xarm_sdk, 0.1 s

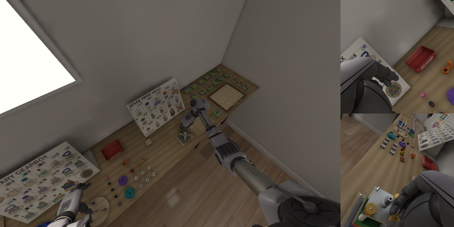R 501 -311 106, 0 1 -100, -3 100 1, 10, tips 15 35 124, 22 60 125, 5 60 125, -11 40 63, -27 38 57. L 369 320 220, 0 0 -100, -100 0 0, 96, tips 15 12 123, 26 -105 124, 5 -106 125, -16 -106 122, -40 -102 103. Base. Head -28 58. Camera 221 -32 910, 47 -25 -85, -47 -88 0
right.set_servo_cartesian([501.5, -310.7, 105.7, 179.7, 0.2, -178.1])
right.set_gripper_position(90)
right.move_thumb(14.9, 35.2, 124.4)
right.move_index(21.6, 60.3, 125.1)
right.move_middle(5.0, 60.4, 125.4)
right.move_ring(-11.4, 40.3, 63.1)
right.move_little(-27.1, 37.5, 57.0)
left.set_servo_cartesian([369.4, 319.6, 219.9, -180.0, 0.0, -90.0])
left.set_gripper_position(850)
left.move_thumb(15.0, 12.0, 123.1)
left.move_index(25.9, -105.4, 124.4)
left.move_middle(5.0, -106.2, 125.3)
left.move_ring(-16.1, -106.3, 121.7)
left.move_little(-39.7, -102.0, 103.2)
base.move(0.0, 0.0, 0.0)
head.move(-28.0, 58.0)

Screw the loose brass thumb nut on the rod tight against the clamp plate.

right.set_servo_cartesian([501.0, -309.5, 106.7, 180.1, 0.0, -201.6])
right.set_gripper_position(0)
right.move_thumb(15.7, 44.1, 122.0)
right.move_index(21.6, 55.2, 124.1)
right.move_middle(5.0, 56.0, 123.8)
right.move_ring(-11.4, 40.3, 60.1)
right.move_little(-27.0, 37.5, 55.8)
left.set_servo_cartesian([369.3, 319.5, 219.9, -180.0, 0.0, -90.0])
base.move(-0.2, -0.2, 0.0)
